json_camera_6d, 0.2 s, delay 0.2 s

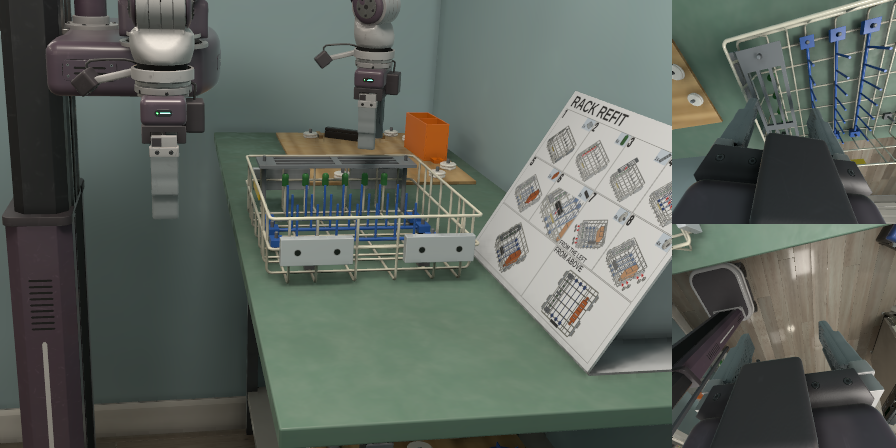R -202 -34 1004, -4 95 31, 18 31 -93, 94. L 61 -153 1480, -3 94 35, -21 33 -92, 73. Base. Camera 459, 4 -95 -31
{"right": {"position": [-0.202, -0.034, 1.004], "rotation": [0.982, -0.021, 0.187, 0.184, 0.313, -0.932], "gripper": 0.094}, "left": {"position": [0.061, -0.153, 1.480], "rotation": [0.977, 0.100, -0.189, -0.212, 0.334, -0.918], "gripper": 0.073}, "base": [0.000, 0.000, 0.000]}

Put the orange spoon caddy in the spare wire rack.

{"right": {"position": [-0.202, -0.034, 1.004], "rotation": [0.982, -0.020, 0.188, 0.184, 0.312, -0.932], "gripper": 0.094}, "left": {"position": [0.098, -0.189, 1.598], "rotation": [0.884, 0.182, -0.432, -0.468, 0.345, -0.813], "gripper": 0.073}, "base": [0.000, 0.000, 0.000]}
